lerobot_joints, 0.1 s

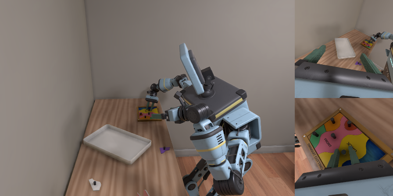R joints 122 113 -123 64 -35 75 -114, 206 -702 32, 46 48 -75, 72 -69 0, 30. L joints 99 45 -19 116 -75 79 -3, 455 161 474, 33 -87 -38, -94 -34 -5, 110. Torso joints 392. Base. Camera 852 1024 980, -31 -86 -41, -94 34 1
{"right_j1.pos": 121.6, "right_j2.pos": 113.2, "right_j3.pos": -122.7, "right_j4.pos": 64.4, "right_j5.pos": -34.6, "right_j6.pos": 74.9, "right_j7.pos": -113.8, "right_grip.pos": 27, "left_j1.pos": 98.7, "left_j2.pos": 45.4, "left_j3.pos": -19.0, "left_j4.pos": 115.6, "left_j5.pos": -75.1, "left_j6.pos": 78.8, "left_j7.pos": -3.0, "left_grip.pos": 100, "t1.pos": 392.3, "forward.pos": 0.0, "left.pos": 0.0, "turn_left.pos": 0.0}

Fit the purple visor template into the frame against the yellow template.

{"right_j1.pos": 120.5, "right_j2.pos": 113.7, "right_j3.pos": -120.6, "right_j4.pos": 65.3, "right_j5.pos": -35.2, "right_j6.pos": 75.4, "right_j7.pos": -112.9, "right_grip.pos": 27, "left_j1.pos": 98.7, "left_j2.pos": 45.5, "left_j3.pos": -19.0, "left_j4.pos": 115.6, "left_j5.pos": -75.0, "left_j6.pos": 78.8, "left_j7.pos": -3.0, "left_grip.pos": 100, "t1.pos": 392.3, "forward.pos": 0.0, "left.pos": 0.0, "turn_left.pos": 0.0}
